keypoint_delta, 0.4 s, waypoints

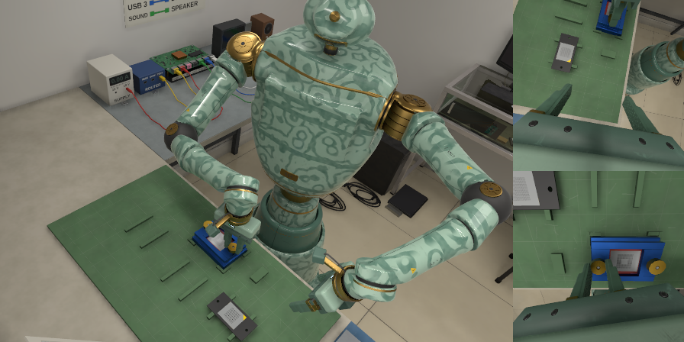R 55 874 647, 0 100 0, -86 1 51, 25. L 227 792 477, -36 87 34, 69 -1 73, 93. Base. Camera 935, 9 68 73, 99 -13 0

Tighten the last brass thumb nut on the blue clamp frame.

R499500498463500505536499499 L500500499499500501499500501 B500500501
